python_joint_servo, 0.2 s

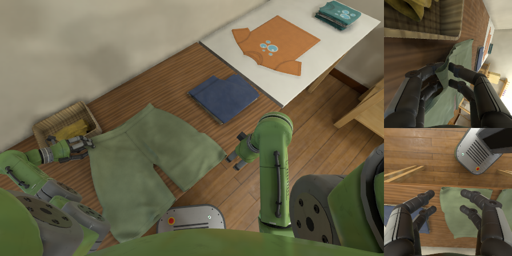R joints 5 -61 67 108 57 -137 -81, 309 -197 188, 12 7 -99, -63 78 -2, 50, tips 19 -33 146, 18 33 147, -18 33 147, -18 -33 147. L joints 56 9 34 33 91 -121 107, 454 410 71, 46 -66 -59, 32 -50 81, 0, tips 18 4 144, 18 -12 144, -18 -8 141, -18 7 140. Torso joints 805. Base. Head -5 62. Camera 96 -4 832, 47 -4 -88, -9 -100 0
right.servo_j([0.096, -1.063, 1.163, 1.892, 1.000, -2.399, -1.410])
right.gripper.move(0.050)
right.move_thumb(0.019, -0.033, 0.146)
right.move_index(0.018, 0.033, 0.147)
right.move_middle(-0.018, 0.033, 0.147)
right.move_ring(-0.018, -0.033, 0.147)
left.servo_j([0.971, 0.165, 0.592, 0.577, 1.590, -2.117, 1.869])
left.gripper.move(0.000)
left.move_thumb(0.018, 0.004, 0.144)
left.move_index(0.018, -0.012, 0.144)
left.move_middle(-0.018, -0.008, 0.141)
left.move_ring(-0.018, 0.007, 0.140)
torso.move(0.805)
base.move(0.000, 0.000, 0.000)
head.move(-0.088, 1.082)

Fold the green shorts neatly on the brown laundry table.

right.servo_j([0.096, -1.076, 1.185, 1.888, 1.007, -2.408, -1.403])
right.move_index(0.018, 0.033, 0.146)
left.servo_j([0.972, 0.203, 0.543, 0.543, 1.555, -2.067, 1.806])
left.move_thumb(0.018, -0.009, 0.136)
left.move_index(0.018, 0.003, 0.137)
left.move_middle(-0.018, 0.005, 0.135)
left.move_ring(-0.018, -0.005, 0.134)
torso.move(0.819)
